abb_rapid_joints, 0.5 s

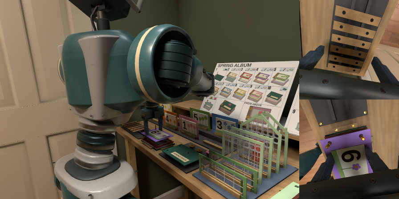R joints 73 -13 -97 75 -105 82 14, 357 156 51, 0 0 -100, 97 -24 0, 71. L joints 84 71 -106 102 -97 70 -71, 417 383 63, 0 1 -100, -97 24 0, 110. Torso joints 404. Base. Camera -300 -516 409, 68 71 -20, 71 -70 -7
T_ROB_R: MoveAbsJ [73.2,-12.8,-97.5,74.6,-105.0,82.2,13.6], vmax, fine, tool0;
T_ROB_R: g_MoveTo 70.8;
T_ROB_L: MoveAbsJ [84.4,70.9,-105.6,102.0,-96.9,70.0,-71.3], vmax, fine, tool0;
T_ROB_L: g_MoveTo 110.0;
Set_torso [403.8];
Set_base [0.0,0.0,0.0];

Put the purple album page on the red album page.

T_ROB_R: MoveAbsJ [70.9,-13.2,-99.5,72.5,-106.5,79.8,12.8], vmax, fine, tool0;
T_ROB_R: g_MoveTo 60.8;
Set_base [-0.2,0.0,0.0];
